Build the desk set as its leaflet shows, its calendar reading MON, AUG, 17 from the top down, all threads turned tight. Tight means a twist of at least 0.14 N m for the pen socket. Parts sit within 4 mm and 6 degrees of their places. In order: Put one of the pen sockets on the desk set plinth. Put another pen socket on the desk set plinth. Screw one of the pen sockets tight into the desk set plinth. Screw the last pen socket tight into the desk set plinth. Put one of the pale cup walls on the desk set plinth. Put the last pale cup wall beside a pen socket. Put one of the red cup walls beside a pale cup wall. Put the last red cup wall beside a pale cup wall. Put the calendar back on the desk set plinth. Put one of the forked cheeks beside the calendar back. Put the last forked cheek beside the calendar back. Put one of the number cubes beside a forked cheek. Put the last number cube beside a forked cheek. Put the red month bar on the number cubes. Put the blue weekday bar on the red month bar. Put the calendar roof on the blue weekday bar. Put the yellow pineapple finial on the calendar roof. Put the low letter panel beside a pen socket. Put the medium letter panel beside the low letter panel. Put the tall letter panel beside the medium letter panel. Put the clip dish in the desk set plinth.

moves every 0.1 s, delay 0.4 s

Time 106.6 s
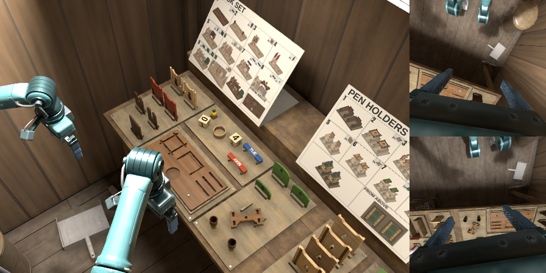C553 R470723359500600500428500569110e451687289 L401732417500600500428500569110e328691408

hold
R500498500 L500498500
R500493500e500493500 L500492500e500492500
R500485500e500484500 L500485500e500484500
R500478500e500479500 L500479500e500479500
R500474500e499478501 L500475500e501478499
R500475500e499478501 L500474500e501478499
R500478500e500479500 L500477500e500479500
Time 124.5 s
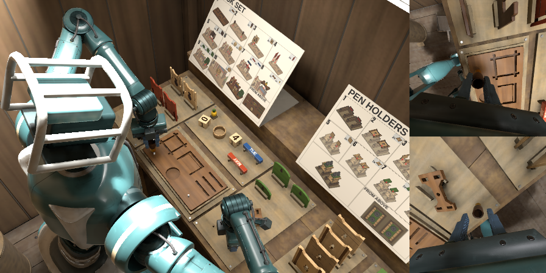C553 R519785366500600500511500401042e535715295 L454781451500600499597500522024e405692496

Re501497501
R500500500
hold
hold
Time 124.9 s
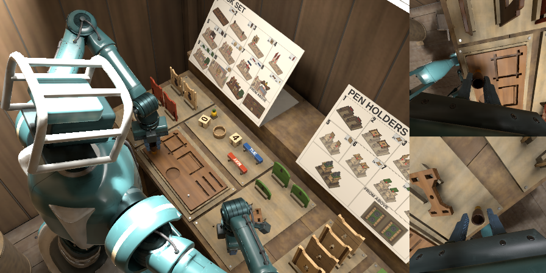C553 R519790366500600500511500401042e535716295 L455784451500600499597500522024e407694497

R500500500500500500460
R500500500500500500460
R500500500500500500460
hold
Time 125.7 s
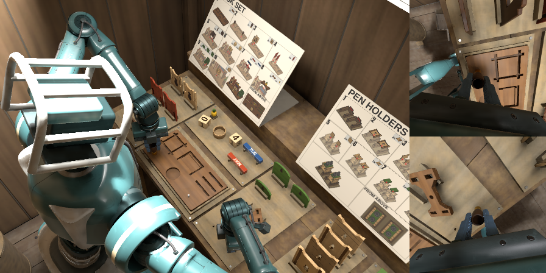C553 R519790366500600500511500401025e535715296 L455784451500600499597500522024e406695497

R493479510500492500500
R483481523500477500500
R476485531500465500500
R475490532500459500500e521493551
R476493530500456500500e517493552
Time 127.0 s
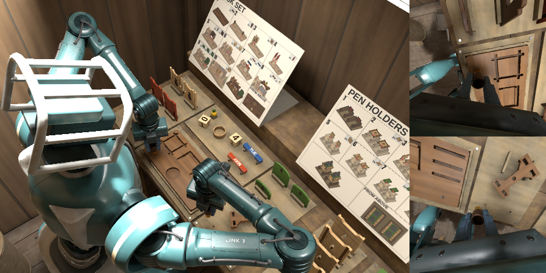C553 R499778391501600500597500477025e548709339 L455784451500600499597500522024e406695497

R485507519501486500500
R491507512501495500500
hold
hold
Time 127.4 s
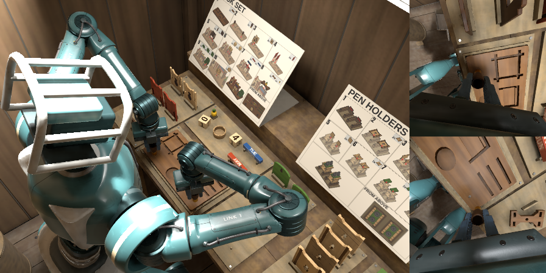C553 R489779404500600500594500535025e545709359 L455784451500600499597500522024e406695497

hold
R500500500
hold
R500503500
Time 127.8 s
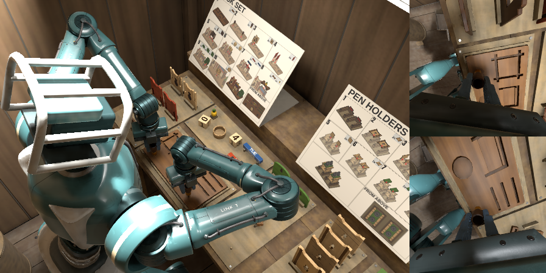C553 R485781408500600501591500542025e544710363 L455784451500600499597500522024e406695497

R500506499499500500500
R500507499
R500507499
R500507500
R500507500
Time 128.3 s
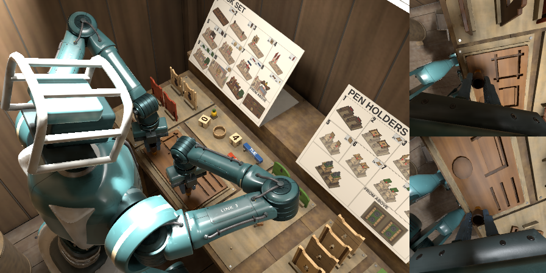C553 R485782408500600501591500542025e544711363 L455784451500600499597500522024e406695497

R500505500
R500503500
hold
hold
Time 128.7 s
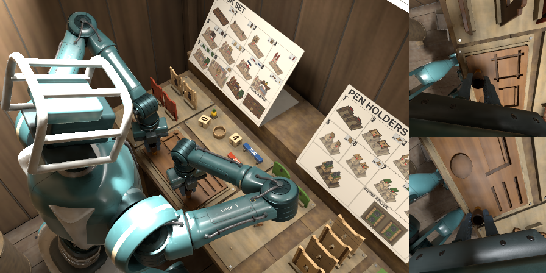C553 R485784408500600500591500542025e543712363 L455784451500600499597500522024e406695497

hold
R500503500500504500500 L500502500499504500500
R500503500500524500500 L500502500500524499500
R500503500500545500500 L500502501500544499500
R500503500500555500500e500507498 L500502501500555499500e501497499
R500503500500557500500 L501502500500557499500
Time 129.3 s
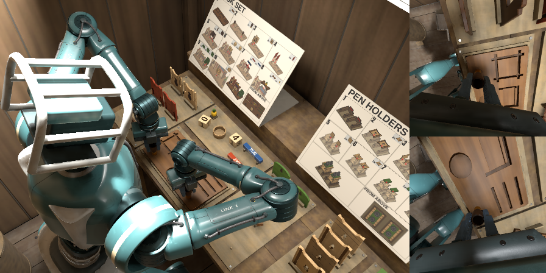C553 R485785408500600500592500540025e543713363 L455784451500600499598500520024e406695497

R500503500500557500500 L501502500500557499500
R500503500501557500500 L501502500500557499500e498507502
R500503500501557500500 L501502500500557499500
R500503500500558501500 L501502500500557499500
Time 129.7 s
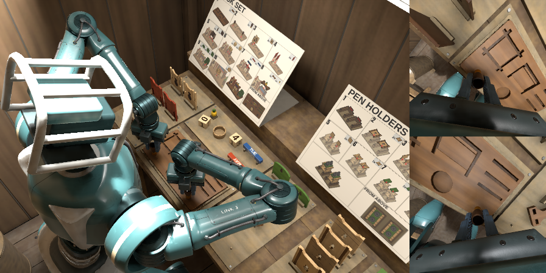C553 R485785408500600500595500469025e544715363 L455784451500600499586499450024e406694497

R501503500500558501500e500509497 L501502500500557499500
R501503500500557500500 L501502500500558499500
R501503500500557500500 L501502500499558499500
R501503500500557500500 L501502500499557499500e502498499
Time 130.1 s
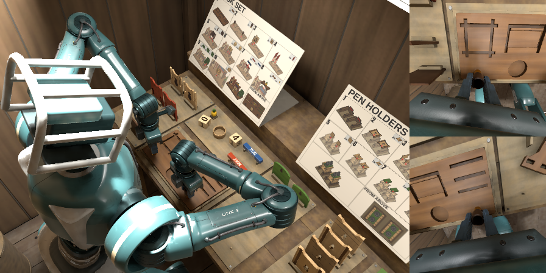C553 R485785408500600500540500408025e544720362 L455785451500600499521499402024e406696497

R501503499500558500500 L501502499500557499500
R501503499500558500500 L501501499500557499500
R500503499500557500500e499509498 L501501499500557499500e502497499
R500503499500557501500 L501501499499558499500e498506501
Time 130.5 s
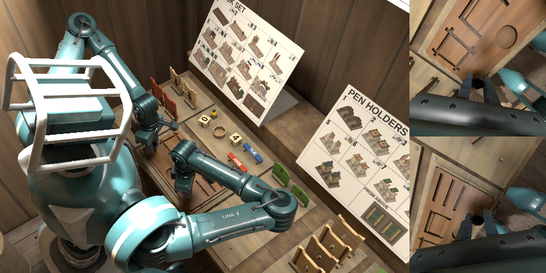C553 R485785408500600500459500409025e543723361 L455785451500600499441499419024e406695497

R500503499500557501500 L501501499499558499500
R500503499500558500500 L501501499500557499500
R500503499500557500500 L501501499500557499500
R500503499500557501500e498510497 L500501499500557499500
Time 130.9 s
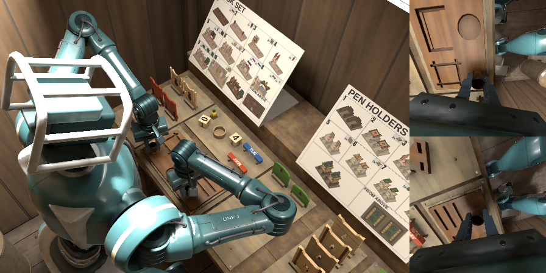C553 R485785408500600501405500470025e543727360 L455785451500600499400500491024e406695497

R500503499500557501500 L500501499500557499500
R500503499500557500500 L500501500500557499500e502496499
R500503499500558500500 L500501500499557499500
R500503499500558500500 L500501500500557499500
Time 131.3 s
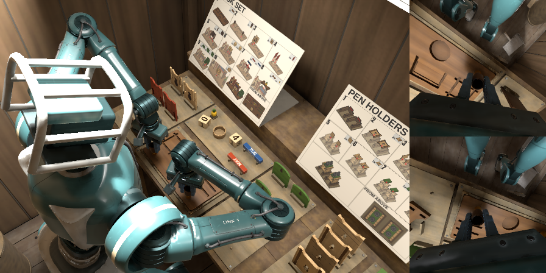C553 R485785408500600500414500551025e542732359 L455785451500600499426501568024e406696497

R500503499500557500500 L500501500500557499500e503496498
R499503499500553500500 L500501500500553499500
R499503500500534501500 L500501500500533499500
R499502500500513501500 L500501500500512500500
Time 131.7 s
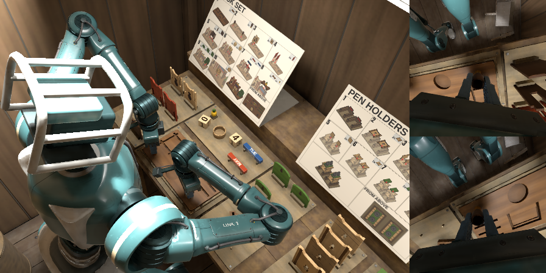C553 R486785408500600500481500598025e541737358 L455785451500600498502502600024e406695497

hold
hold
R500502500500496500510 L500501500500496500510
R500502500500489500500 L500501500500488500500
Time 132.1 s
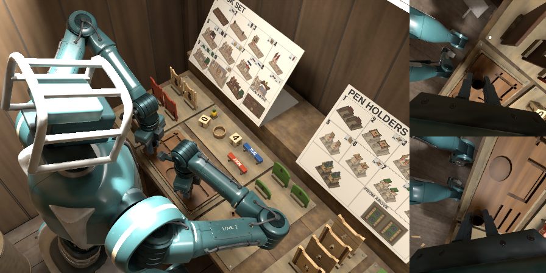C553 R485785408500600500531500595025e540740357 L455785451500600498550501586024e407694496

R500501500500470500500e503490502 L500500500500469500500
R500499500500451500500 L500499500500451501500
R500499500500442500500 L500499500500442501500e500501500
R500499500499440500500 L501499500500439501500
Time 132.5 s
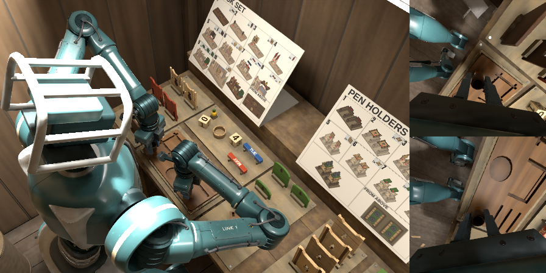C553 R485786408500600500524500597035e540740357 L455785451500600498544501590034e407694497

R500500500499439500500 L501499500500439501500
R500500500500439500500 L500500500500439501500e499502501
R500500500500440500500 L500501500500440501500
R500500499500440500500 L500500500500440501500
